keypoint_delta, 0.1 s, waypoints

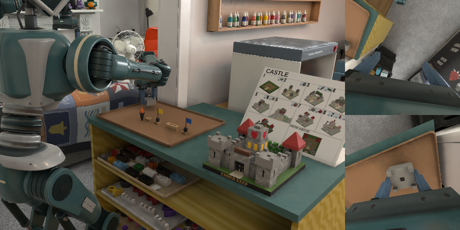R -108 479 1571, 0 100 0, 78 0 63, 54. L -493 220 1604, 0 100 0, -93 0 38, 110. Base. Camera 1322, 1 33 94, 100 -2 0

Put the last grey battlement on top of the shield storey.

R559465409506501505495500496 L500500500 B501500500
